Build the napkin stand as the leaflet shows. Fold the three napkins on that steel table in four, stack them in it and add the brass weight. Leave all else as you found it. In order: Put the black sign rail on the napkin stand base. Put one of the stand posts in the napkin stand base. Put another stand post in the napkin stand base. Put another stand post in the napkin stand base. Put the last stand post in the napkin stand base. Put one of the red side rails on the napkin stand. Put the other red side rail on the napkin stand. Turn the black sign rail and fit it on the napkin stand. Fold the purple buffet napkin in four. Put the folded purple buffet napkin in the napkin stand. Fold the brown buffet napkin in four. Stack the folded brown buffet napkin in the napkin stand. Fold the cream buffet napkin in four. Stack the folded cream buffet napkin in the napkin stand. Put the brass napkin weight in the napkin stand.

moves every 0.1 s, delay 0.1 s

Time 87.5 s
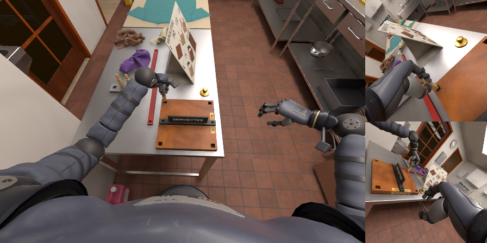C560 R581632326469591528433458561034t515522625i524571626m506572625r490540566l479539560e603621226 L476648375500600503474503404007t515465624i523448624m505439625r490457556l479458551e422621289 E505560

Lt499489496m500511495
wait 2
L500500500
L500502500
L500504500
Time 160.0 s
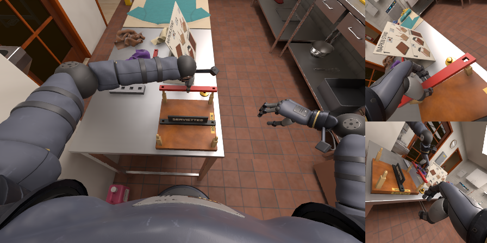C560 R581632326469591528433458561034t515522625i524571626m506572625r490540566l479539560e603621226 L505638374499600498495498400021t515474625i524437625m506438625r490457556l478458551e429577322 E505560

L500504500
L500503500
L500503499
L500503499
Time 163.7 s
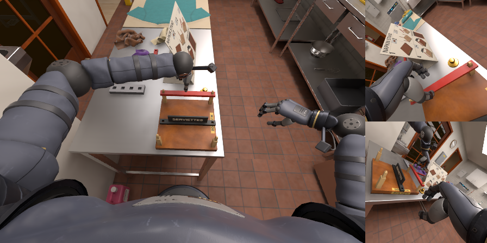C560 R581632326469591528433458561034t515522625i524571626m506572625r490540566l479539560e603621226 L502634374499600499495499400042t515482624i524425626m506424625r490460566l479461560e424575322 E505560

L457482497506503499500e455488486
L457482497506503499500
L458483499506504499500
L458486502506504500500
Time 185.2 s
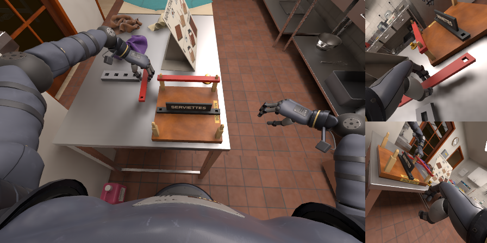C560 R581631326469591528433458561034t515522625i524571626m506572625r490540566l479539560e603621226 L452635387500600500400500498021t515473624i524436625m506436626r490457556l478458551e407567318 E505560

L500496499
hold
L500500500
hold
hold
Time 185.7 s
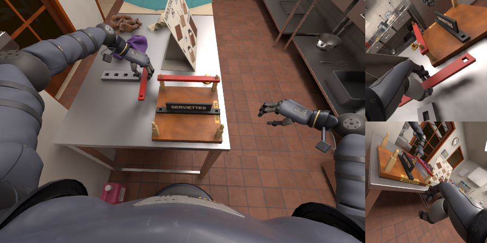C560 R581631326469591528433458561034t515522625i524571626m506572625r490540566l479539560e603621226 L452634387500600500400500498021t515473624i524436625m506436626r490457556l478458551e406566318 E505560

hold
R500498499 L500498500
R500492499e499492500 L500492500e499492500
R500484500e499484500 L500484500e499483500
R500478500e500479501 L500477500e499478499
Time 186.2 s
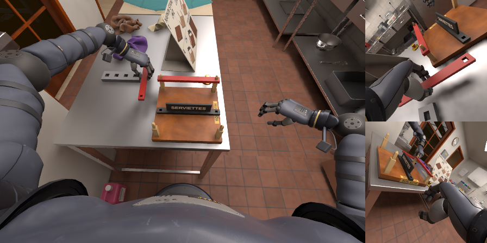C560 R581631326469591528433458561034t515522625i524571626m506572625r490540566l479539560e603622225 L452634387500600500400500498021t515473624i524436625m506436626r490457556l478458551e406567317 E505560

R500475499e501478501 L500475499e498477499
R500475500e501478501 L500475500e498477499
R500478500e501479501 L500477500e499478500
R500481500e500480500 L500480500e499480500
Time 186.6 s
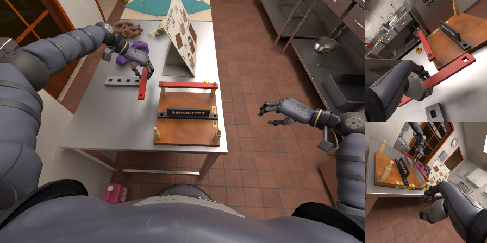C560 R581630326469591528433458561034t515522625i524571626m506572625r490540566l479539560e604621226 L452632387500600500400500498021t515473624i524436625m506436626r490457556l478458551e406566318 E505560

R500481500e500480500 L500481500e499481500
R500480500e500480500 L500480500e499480500
R500481500e499480500 L500481500e500480500
R500484500e498481499 L500484500e501482500
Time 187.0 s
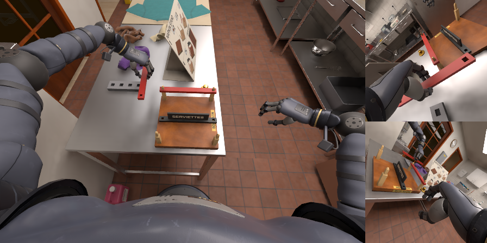C560 R581630326469591528433458561034t515522625i524571626m506572625r490540566l479539560e604621226 L452632387500600500400500498021t515473624i524436625m506436626r490457556l478458551e406566317 E505560

R500491500e497486499 L500490500e501487500
Re498494499 L500497500
hold
hold
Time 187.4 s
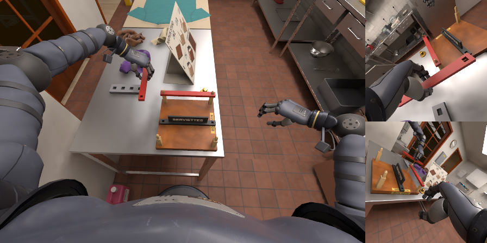C560 R581632326469591529433458561034t515522625i524571626m506572625r490540566l479539560e603621226 L452635387500600500400500498021t515473624i524436625m506436626r490457556l478458551e407566318 E505560

hold
hold
L501498495501497500500
L503497489501494500500
L504495482500491500500
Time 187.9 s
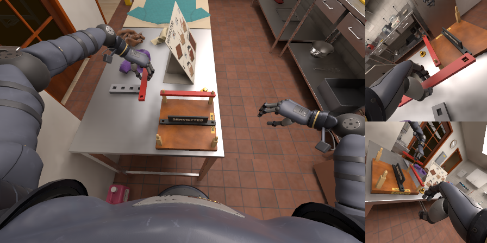C560 R581632326469591528433458561034t515522625i524571626m506572625r490540566l479539560e603621226 L452634386500600500400500497021t515473624i524436625m506436626r490457556l478458551e405566317 E505560

L504494477500488499500
L505493475500486499500
L506494474500486500500e476484484
L507493475500487500500e480481485
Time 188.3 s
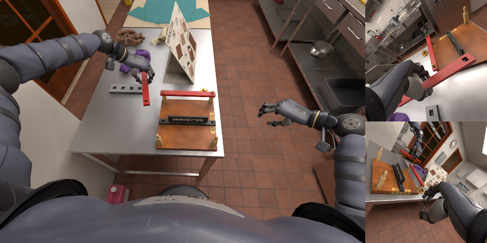C560 R581632326469591528433458561034t515522625i524571626m506572625r490540566l479539560e603621226 L454632377500600501402500480021t515473624i524436625m506436626r490457556l478458551e393561310 E505560

L507494476500487499500
L508495476499487499500
L509497476499487500500
L511497476500487500500
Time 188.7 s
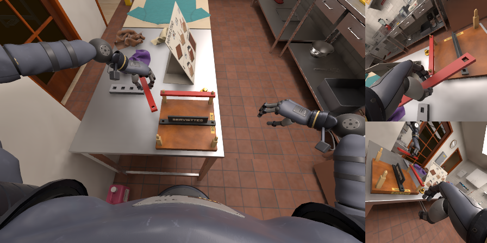C560 R581632326469591528433458561034t515522625i524571626m506572625r490540566l479539560e603621226 L457630366500600501408501461021t515473624i524436625m506436626r490457556l478458551e385554304 E505560

L514498476500486500500
L516500477499486500500e500491499
L518501478499487500500e500499500
L518501478499487500500e502504502
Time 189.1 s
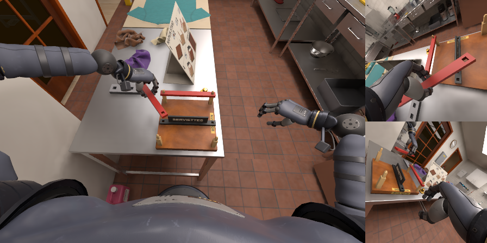C560 R581632326469591528433458561034t515522625i524571626m506572625r490540566l479539560e603621226 L462630357500600501416501445021t515473624i524436625m506436626r490457556l478458551e384548302 E505560

L518501478500486500500e501508502
L518501479500486500500e503512504
L519501479500486500500e506512507
L519501479500486500500
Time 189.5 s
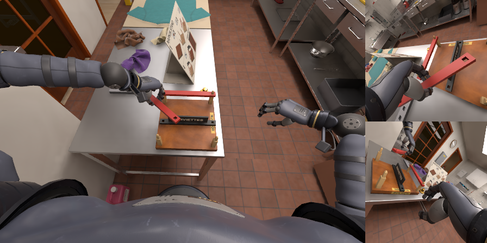C560 R581631326469591528433458561034t515522625i524571626m506572625r490540566l479539560e603621226 L471630346500600500430500428021t515473624i524436625m506436626r490457556l478458551e384551303 E505560

L519501479500486499500
L519501478500486499500
L519501478500487500500
L518502478500487500500
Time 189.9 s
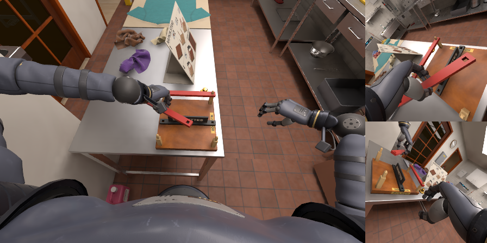C560 R581632326469591528433458561034t515522625i524571626m506572625r490540566l479539560e603621226 L479630337501600501447501415021t515473624i524436625m506436626r490457556l478458551e389557307 E505560

L518502478499486500500
L519501478499486500500
L519501478500487500500e534510519
L519502479500488501500e537511518
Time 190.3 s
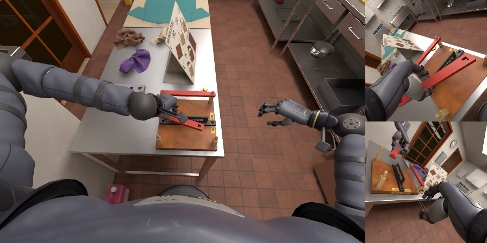C560 R581632326469591528433458561034t515522625i524571626m506572625r490540566l479539560e603621226 L487631328501600500465500406021t515473624i524436625m506436626r490457556l478458551e400563314 E505560

L520502480500488501500e540514516
L521502480500488501500e544511515
L520502481500489501500e545509512
L519503484500490501500e541511508
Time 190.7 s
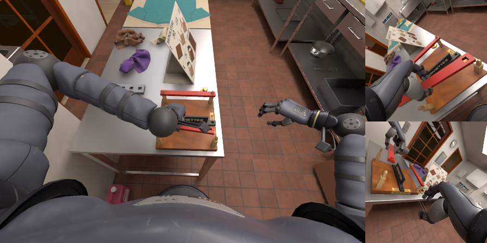C560 R581632326469591528433458561034t515522625i524571626m506572625r490540566l479539560e603621226 L496632319500600501483501401021t515473624i524436625m506436626r490457556l478458551e417568321 E505560

L517506486500491501500
L510508491500495501500
L504509497
L500509500
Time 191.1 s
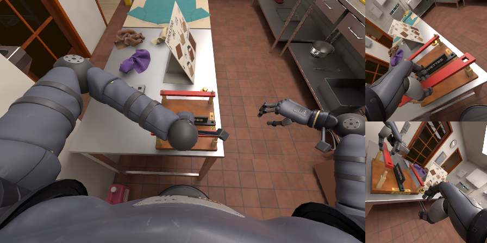C560 R581632326469591528433458561034t515522625i524571626m506572625r490540566l479539560e603621226 L502634313498600501495501400021t515473624i524436625m506436626r490457556l478458551e431573324 E505560

L499506500
L499503500
hold
hold
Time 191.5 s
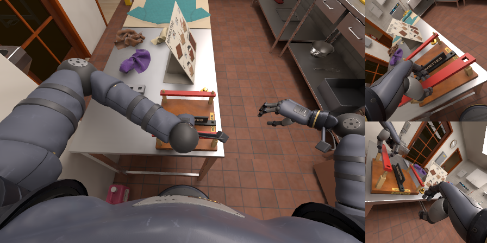C560 R581632326469591528433458561034t515522625i524571626m506572625r490540566l479539560e603621226 L502637313498600501495501400021t515473624i524436625m506436626r490457556l478458551e432575323 E505560

hold
hold
L500500500
L500501500
L500502501499500500500
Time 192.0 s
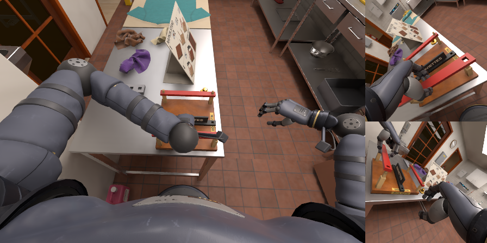C560 R581632326469591528433458561034t515522625i524571626m506572625r490540566l479539560e603621226 L502637313498600501495501400021t515473624i524436625m506436626r490457556l478458551e431575323 E505560

L500503501
L500503501
L500503501
L500503500
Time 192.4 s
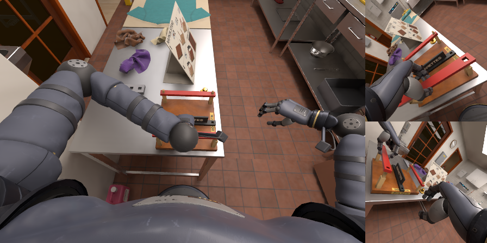C560 R581632326469591528433458561034t515522625i524571626m506572625r490540566l479539560e603621226 L502639313498600500495500400021t515473624i524436625m506436626r490457556l478458551e431576323 E505560

L500503500
L500503500
L500503500
L500504500
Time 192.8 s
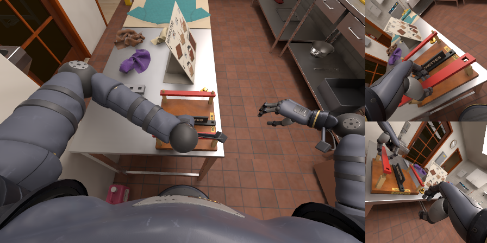C560 R581632326469591528433458561034t515522625i524571626m506572625r490540566l479539560e603621226 L502640313498600500495500400021t515473624i524436625m506436626r490457556l478458551e431577323 E505560

L500504500
L500503499
L500503499
L500505500
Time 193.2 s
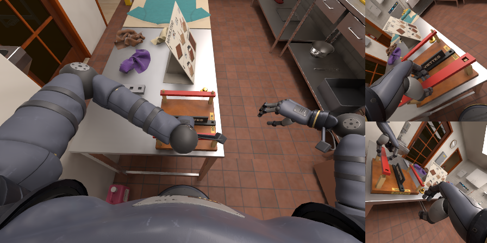C560 R581632326469591528433458561034t515522625i524571626m506572625r490540566l479539560e603621226 L503642313498600500495500400021t515473624i524436625m506436626r490457556l478458551e431578322 E505560

L500506500
L500506500
L500506500
L500506500e503500500
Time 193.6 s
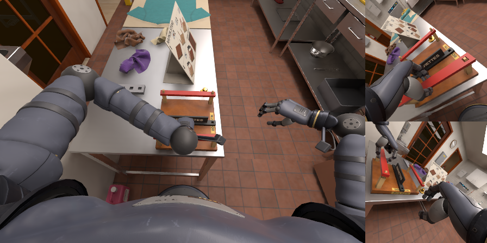C560 R581632326469591528433458561034t515522625i524571626m506572625r490540566l479539560e603621226 L503644313498600500495500400021t515473624i524436625m506436626r490457556l478458551e431579322 E505560

L500506500
L500506500
L499506500
L499505500
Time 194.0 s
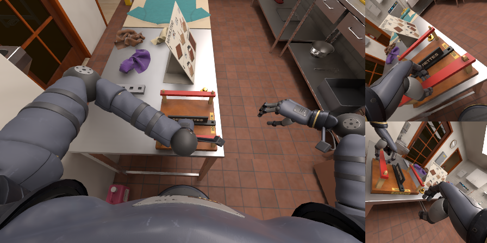C560 R581632326469591528433458561034t515522625i524571626m506572625r490540566l479539560e603621226 L503647313498600500495500400021t515473624i524436625m506436626r490457556l478458551e432580322 E505560

L500503500
hold
R500500500
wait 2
Lt501492498i500503499m500504498
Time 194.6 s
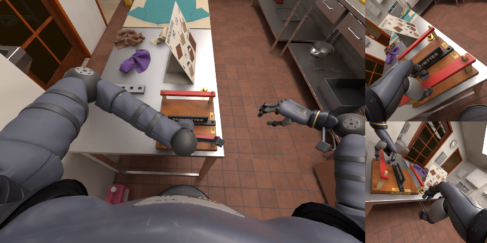C560 R581632326469591529433458561034t515522625i524571626m506572625r490540566l479539560e603621226 L503648313498600500495500400021t515473624i524437625m506437626r490457556l478458551e432580322 E505560

L499500500t500499500i500501500m500501500
Lt500502500i500498500m500498500
Lt500503500i500497500m500497500
Lt500503500i500496500m500496500
Lt500505500i500494500m500492500r500501502l500501501
Lt500503500i500494500r500504504l501503503
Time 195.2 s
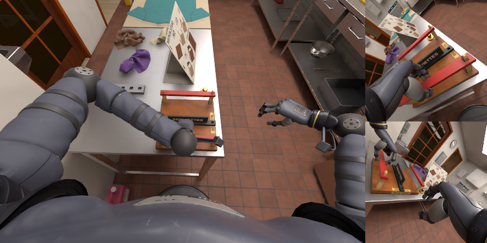C560 R581632326469591528433458561034t515522625i524571626m506572625r490540566l479539560e603621226 L502648313498600500495500400028t515476624i524433625m506433626r490457556l478458551e431580322 E505560

Lm500496500r500501505l500502504
L500499500t500497500i500501500m500502500r500501508l501502508
L500495500t501492499i500504500m500505499r500500506l501500505
L500490500t500498500i500502500m500503500r500501505l501500504
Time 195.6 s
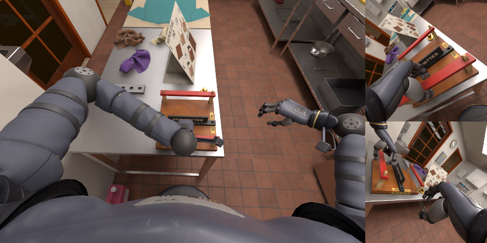C560 R581632326469591528433458561034t515522625i524571626m506572625r490540566l479539560e603621226 L502648313498600500495500400035t515478624i524428625m506428626r490459562l478461556e431580322 E505560

L500484500t500496499i500501500m500502499r500500501
L501480503t500502500m500499500r500500501
L501482517e496482504
L502487531
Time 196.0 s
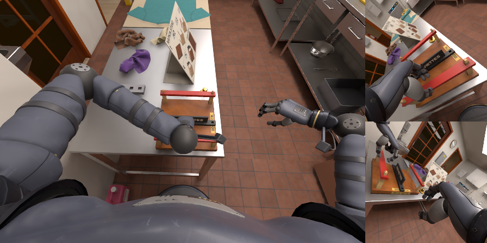C560 R581631326469591528433458561034t515522625i524571626m506572625r490540566l479539560e603621226 L503641314498600500495500400027t515474624i524431625m506431625r490460566l479461559e431577323 E505560

L503492543500499500500
L502498548500499499500
L502505545e492494500
L502510538500499499500e497498500
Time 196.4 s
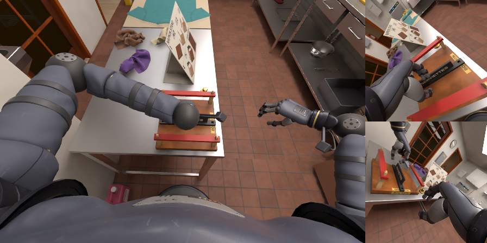C560 R581632326469591528433458561034t515522625i524571626m506572625r490540566l479539560e603621226 L504638331498600500496500400030t515476624i524431625m506430625r490460566l479461560e427571323 E505560

L502514524e500505499
L501518510e501510498
L500521502e502510498
L499521499
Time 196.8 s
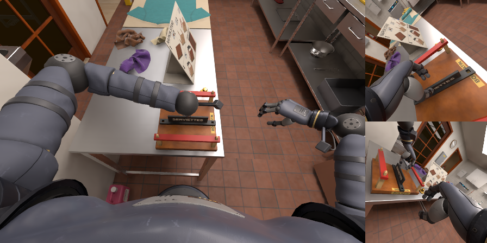C560 R581632326469591528433458561034t515522625i524571626m506572625r490540566l479539560e603621226 L505644342499600499497499400030t515476624i524431625m506430625r490460566l479461560e426573323 E505560

L499520499
L500520499
L500516500
L500511500
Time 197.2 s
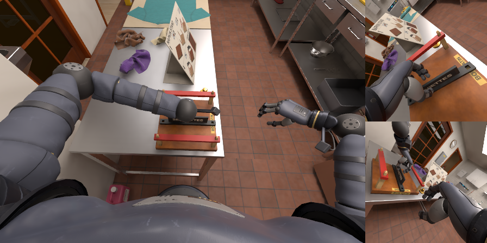C560 R581632326469591528433458561034t515522625i524571626m506572625r490540566l479539560e603621226 L504653342499600500497500400030t515476624i524431625m506430625r490460566l479461560e428578322 E505560

L500506500
hold
hold
hold
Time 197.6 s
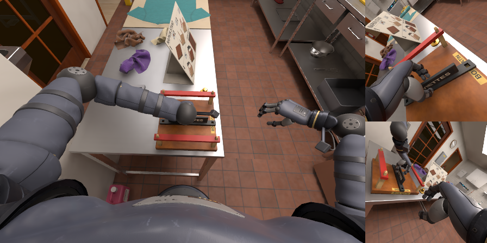C560 R581632326469591528433458561034t515522625i524571626m506572625r490540566l479539560e603621226 L504656342499600500497500400030t515476624i524431625m506430625r490460566l479461560e428580321 E505560

Lt500496500i500504500m500504500
hold
Li500504500m500505500
Lt500497500i500504500m500505500
Li500504500m500505500
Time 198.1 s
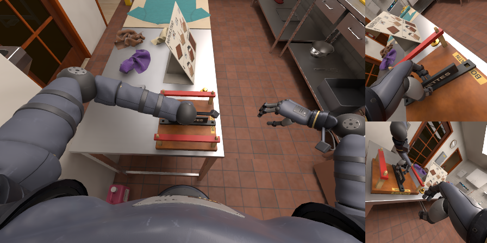C560 R581632326469591528433458561034t515522625i524571626m506572625r490540566l479539560e603621226 L505656342499600500497500400022t515472624i524435625m506435625r490460566l479461560e428580321 E505560

Lt500497500i500504500m500505500
Lt500497500i500505500m500505500
Lt500497500i500505500m500505500
Lt500497500i500505500m500505500
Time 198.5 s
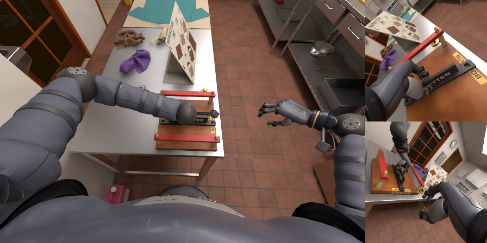C560 R581632326469591528433458561034t515522625i524571626m506572625r490540566l479539560e603621226 L504656342499600500497500400012t515469624i524441625m506441625r490460566l479461560e428580321 E505560

Lt500497500i500505500m500505500
Lt499497500i500505500m500505500
Lt499497501i500505500m500500499
Lt500497499i499501499m500501499r500500499
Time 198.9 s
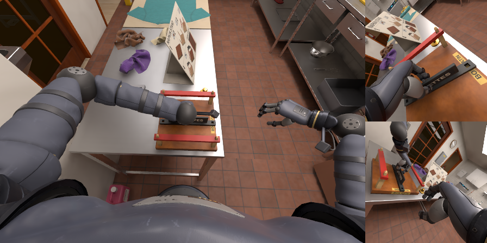C560 R581632326469591528433458561034t515522625i524571626m506572625r490540566l479539560e603621226 L505656342499600500497500400005t515467624i524446626m506446626r490460566l479461560e428580321 E505560

Lt501493497i499502498m500503498r500500497l500500498
Lt501492497i499503498m499505498
Lt501492498i499504499r500500497l501500497
Lr500500497
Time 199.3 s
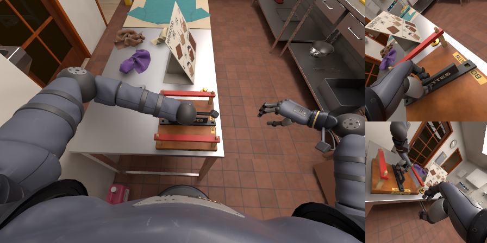C560 R581632326469591528433458561034t515522625i524571626m506572625r490540566l479539560e603621226 L504656342499600500497500400004t515465624i524446625m506446625r490460564l479461558e428580321 E505560

Lr500500497l501499498
Lm500504499r500500497l500500498
hold
Lr500500497l500500498
L500499500
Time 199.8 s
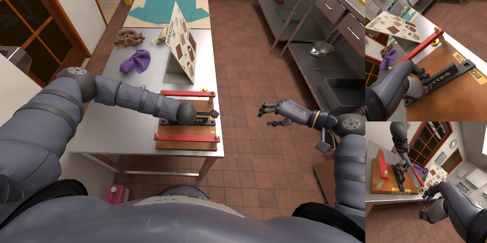C560 R581632326469591528433458561034t515522625i524571626m506572625r490540566l479539560e603621226 L504656342499600500497500400004t515466624i524446625m506446625r490460560l479460555e428580321 E505560

L500497500r500499498l500499498
L500494500
L500492500500501499500
L500491500t501492497i499504498r499499499l500499499e498492502
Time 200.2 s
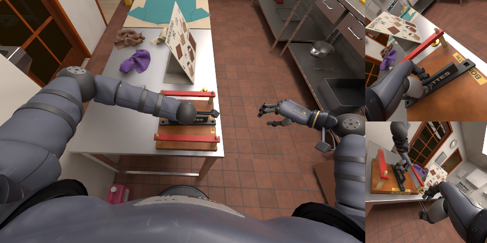C560 R581632326469591528433458561034t515522625i524571626m506572625r490540566l479539560e603621226 L504655342499600500497500400004t515466624i524446626m506446626r490459558l479460552e428579321 E505560

L500491500
L500489500
L499486500t501492498r500499499l500499499
L500480501
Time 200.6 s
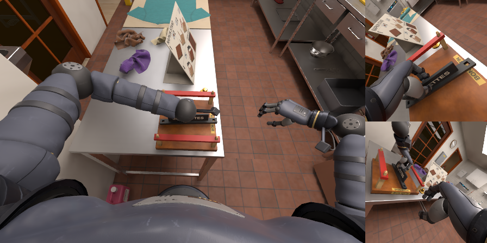C560 R581632326469591528433458561034t515522625i524571626m506572625r490540566l479539560e603621226 L505651342500600500496500400004t515465624i524446625m506446626r490458557l478459552e427577322 E505560

L500475500
L499471499e497484503
L500470499e497480504
L500470500
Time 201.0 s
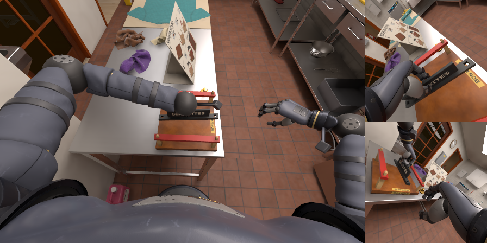C560 R581632326469591528433458561034t515522625i524571626m506572625r490540566l479539560e603621226 L504641342500600500496500400004t515465624i524446625m506446626r490458556l478458551e425571323 E505560

L500470500
L500474500
L500480500
L500487500
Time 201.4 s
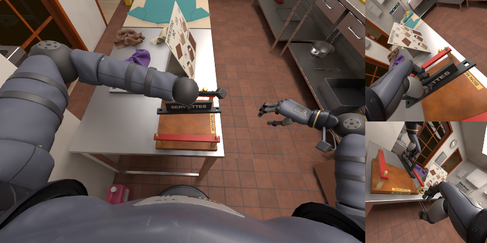C560 R581631326469591528433458561034t515522625i524571626m506572625r490540566l479539560e603621226 L504628342500600500496500400004t515465624i524446625m506446626r490458556l478458551e424564324 E505560

hold
L500499500
hold
hold
